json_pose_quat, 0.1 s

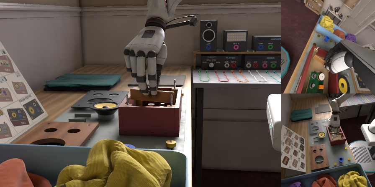R 521 36 124, 0 5 -100, 11 99 5, 1, tips 21 55 176, 33 78 178, 8 78 178, -15 61 79, -31 59 72. Base. Camera 257 999 347, 29 -93 -23, -96 -29 -2
{"arm": {"position": [0.521, 0.036, 0.124], "rotation": [0.000, -0.055, -0.998, -0.024], "gripper": 0.001, "thumb": [0.021, 0.055, 0.176], "index": [0.033, 0.078, 0.178], "middle": [0.008, 0.078, 0.178], "ring": [-0.015, 0.061, 0.079], "little": [-0.031, 0.059, 0.072]}, "base": [0.000, 0.000, 0.000]}

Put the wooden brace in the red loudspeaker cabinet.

{"arm": {"position": [0.521, 0.037, 0.119], "rotation": [0.002, -0.026, -0.999, -0.024], "gripper": 0.000, "thumb": [0.025, 0.090, 0.160], "index": [0.029, 0.060, 0.170], "middle": [0.008, 0.060, 0.168], "ring": [-0.014, 0.061, 0.079], "little": [-0.031, 0.059, 0.073]}}
